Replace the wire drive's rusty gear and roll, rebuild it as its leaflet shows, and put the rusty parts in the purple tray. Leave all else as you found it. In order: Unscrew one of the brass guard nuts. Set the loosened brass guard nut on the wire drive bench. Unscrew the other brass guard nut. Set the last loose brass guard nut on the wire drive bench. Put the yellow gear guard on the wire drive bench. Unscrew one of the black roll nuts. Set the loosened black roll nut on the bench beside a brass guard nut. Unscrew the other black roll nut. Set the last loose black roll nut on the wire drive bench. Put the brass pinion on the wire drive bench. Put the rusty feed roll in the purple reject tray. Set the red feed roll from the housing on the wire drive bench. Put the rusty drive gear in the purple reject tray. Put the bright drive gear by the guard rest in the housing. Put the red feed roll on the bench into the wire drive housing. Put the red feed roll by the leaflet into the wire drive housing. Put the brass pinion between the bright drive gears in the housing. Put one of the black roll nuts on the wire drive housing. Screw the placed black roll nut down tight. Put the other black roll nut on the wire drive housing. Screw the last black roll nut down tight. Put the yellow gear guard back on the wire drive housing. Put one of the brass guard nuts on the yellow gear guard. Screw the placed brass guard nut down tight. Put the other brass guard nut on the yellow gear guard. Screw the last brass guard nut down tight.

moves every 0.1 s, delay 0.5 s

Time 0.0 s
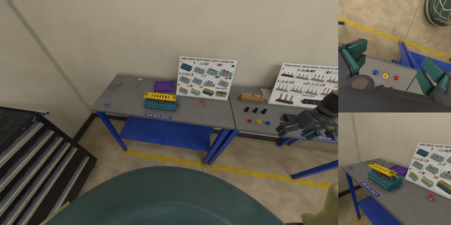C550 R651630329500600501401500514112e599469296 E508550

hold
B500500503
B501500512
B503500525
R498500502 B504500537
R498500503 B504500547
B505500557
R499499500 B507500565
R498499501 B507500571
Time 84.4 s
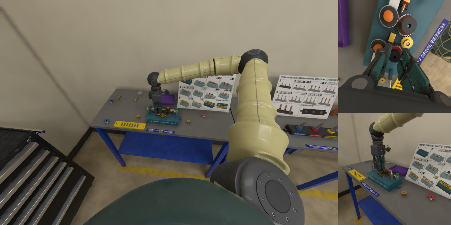C545 R480647413500600500515500401025e592555387 E465545

R499501500499449500500e502502500
R500501500500450501500
R500501500500450501500e500502500
R499501500500450500500e502503500
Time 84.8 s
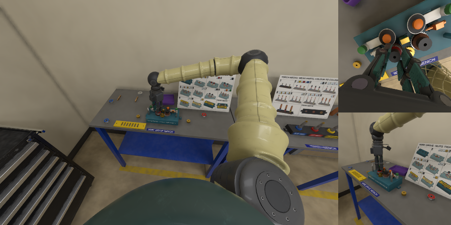C545 R480646413500600500579500439025e592556387 E465545

R499501500499450501500
R499501500499450501500
R499501500500449501500e501503500
R500501500499451501514
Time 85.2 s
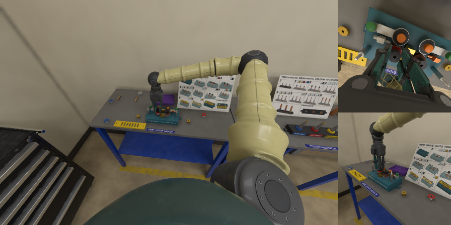C545 R480646413500600500599500511025e592556387 E465545

R500501500499469500511
R499500499500492500500
R499499499500518500500e500501500
R500499499500539500500
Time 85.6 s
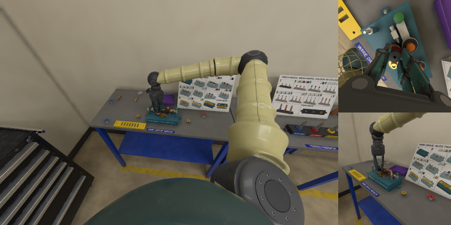C545 R480647413500600500564500577025e592557387 E465545

R500500500500550500500e500502500
R499499500501552500500
R500500499500552500500
R499499499500552500500e499498500
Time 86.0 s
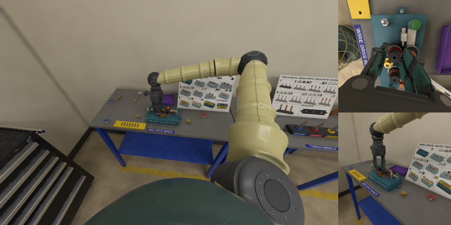C545 R480647413500600500551500586036e592557387 E465545

R499499499500553499500
R500500500500552499500e500500500
R500500500500551499500
R500500499500551499500e501500500
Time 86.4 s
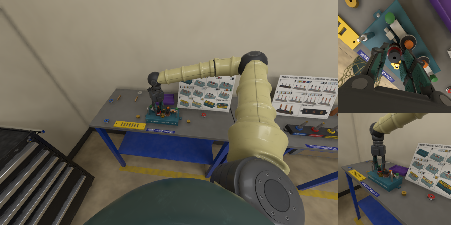C545 R480647413500600500596500527036e592557387 E465545

R499499499501552500500
R499500499501552500500e500500500
R500499500500552499500
R500500500500552499500e500499500
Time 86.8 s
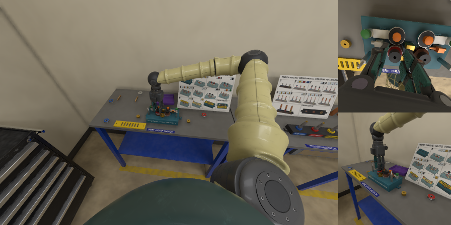C545 R480647413500600499587499450036e592556387 E465545

R499500500500552500500
R500500499500552500500e499499500
R500499499500552499500
R500499499500552499500e500499500
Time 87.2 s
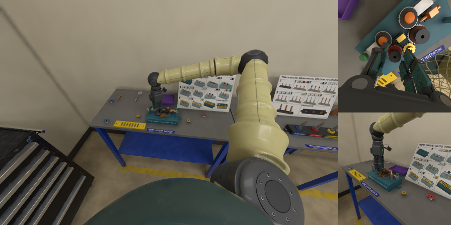C545 R480647413500600500526500404036e591556387 E465545

R499499500501552500500
R500500500500552500500e499500500
R500499500500552500500
R500500499500552499500e500499500
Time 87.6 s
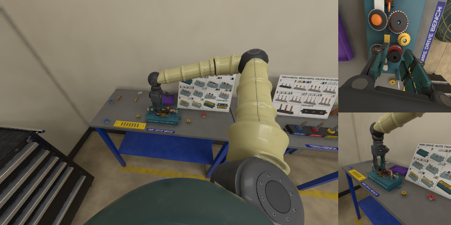C545 R480647413500600499450500413036e591555387 E465545

R499499499500551499482
R499500499500537500500
R499500499500517500500
R499500499500491500500e502503500
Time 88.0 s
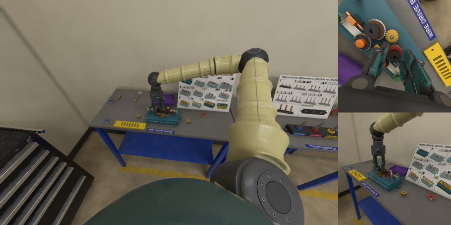C545 R480647413500600500403500474036e591554387 E465545

R499500499500466500500
R500500499500452500500e501503500
R500500499500450500504
R500500499500449500500e501503500
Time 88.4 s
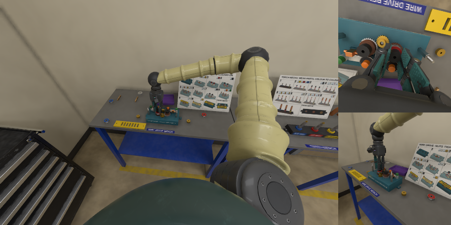C545 R480647413500600500404500527024e591553387 E465545

R500500499500450501500
R500500499499450501500e501503500
R500500499499449500500
R500500499499450500500e502503500
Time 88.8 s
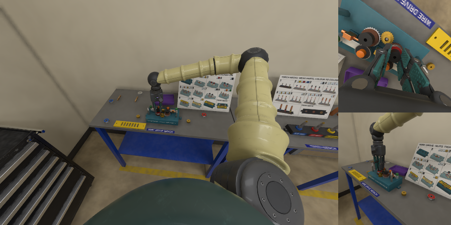C545 R480647413500600500406500467024e591554387 E465545

R500500499500450501500
R500500499499449501500e501503500
R500500500499449500500
R500500500500450500500e501503500
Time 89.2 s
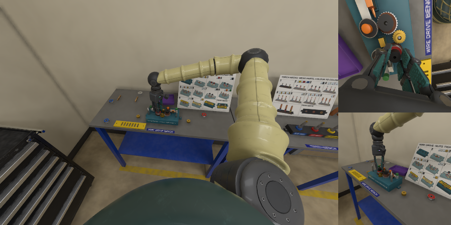C545 R480647413500600500455500411024e591555387 E465545

R500500500500449500500
R500500500500449500500e501503500
R500500500500450500500
R500500500499450500500e501501500
